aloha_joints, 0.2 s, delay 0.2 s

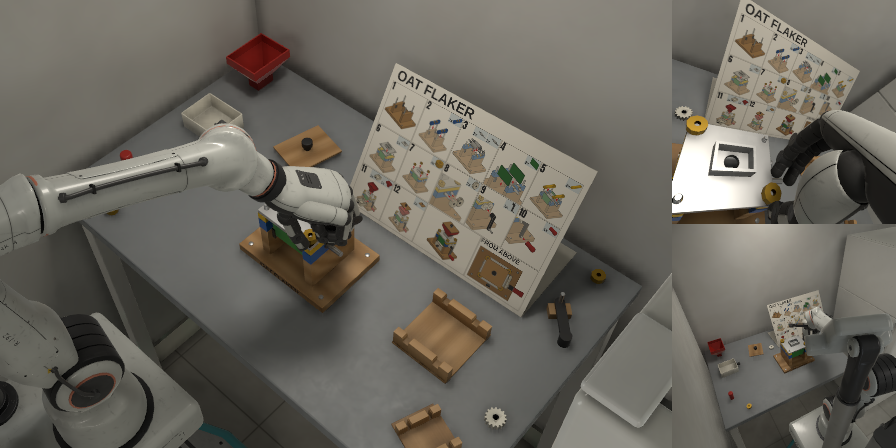R joints 12 -22 129 -30 46 17, 486 -111 1008, 0 0 -100, 86 -50 0, 28, tips 16 39 177, 34 88 178, 9 89 178, -14 57 93, -31 55 84. Torso joints 418. Base. Camera -110 -724 2101, 45 43 -78, 67 -74 -2
[0.203, -0.386, 2.249, -0.516, 0.797, 0.296, 0.21, 0.016, 0.039, 0.177, 0.034, 0.088, 0.178, 0.009, 0.089, 0.178, -0.014, 0.057, 0.093, -0.031, 0.055, 0.084, 0.418, 0.000, 0.000, 0.000]

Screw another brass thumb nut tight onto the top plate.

[0.182, -0.392, 2.255, -0.539, 0.798, 0.334, 0.10, 0.024, 0.048, 0.176, 0.033, 0.089, 0.177, 0.009, 0.089, 0.178, -0.015, 0.057, 0.092, -0.030, 0.055, 0.085, 0.418, 0.000, 0.000, 0.000]
